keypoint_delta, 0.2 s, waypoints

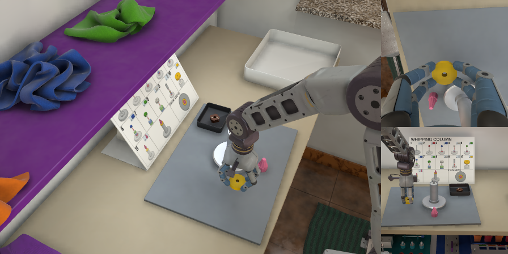R 138 893 666, 0 100 0, -91 0 42, 32, tips 19 -24 146, 18 24 146, -18 24 146, -18 -25 146. Base. Camera 1821, 0 71 71, 100 1 0

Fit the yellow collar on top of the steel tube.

R500470530487500506513500494t500511497i500483495m500485496r500516494 B500500500
